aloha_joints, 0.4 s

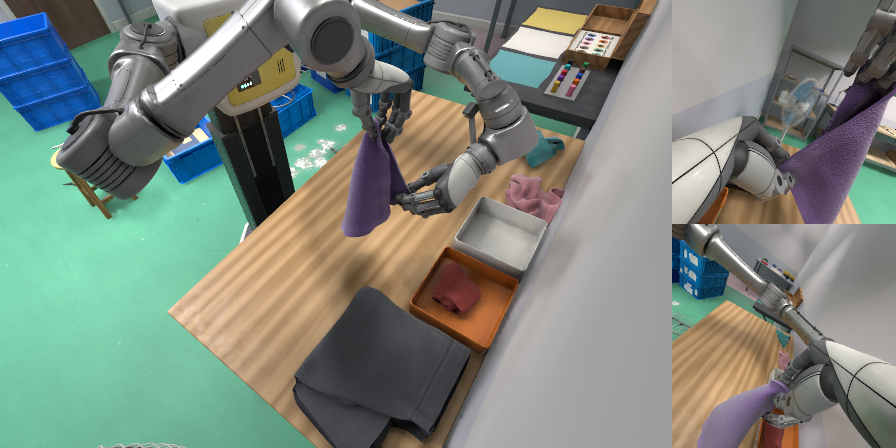R joints 82 48 -43 101 108 -81 -15, 611 -48 1243, 0 0 -100, 3 100 0, 0, tips 18 47 133, 26 62 135, 6 59 135, -12 55 131. L joints 69 36 -51 71 129 -69 0, 652 -6 1080, -69 -46 -56, -56 83 0, 0, tips 17 -41 134, 24 -57 134, 8 -55 137, -11 -51 132. Torso joints 771. Base. Camera 955 -396 1601, -51 36 -78, 64 76 -7
[1.202, 0.629, -0.893, 1.243, 2.249, -1.204, 0.009, 0.00, 0.017, -0.041, 0.134, 0.024, -0.057, 0.134, 0.008, -0.055, 0.137, -0.011, -0.051, 0.132, 1.431, 0.830, -0.751, 1.755, 1.881, -1.420, -0.265, 0.00, 0.018, 0.047, 0.133, 0.026, 0.062, 0.135, 0.006, 0.059, 0.135, -0.012, 0.055, 0.131, 0.771, 0.000, 0.000, 0.000]

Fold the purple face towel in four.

[1.191, 0.729, -0.939, 1.426, 2.180, -1.061, 0.137, 0.00, 0.019, -0.057, 0.128, 0.023, -0.052, 0.132, 0.006, -0.046, 0.133, -0.011, -0.051, 0.132, 1.418, 0.858, -0.773, 1.817, 1.819, -1.382, -0.157, 0.00, 0.019, 0.060, 0.128, 0.023, 0.053, 0.132, 0.006, 0.055, 0.133, -0.012, 0.055, 0.131, 0.771, 0.000, 0.000, 0.000]
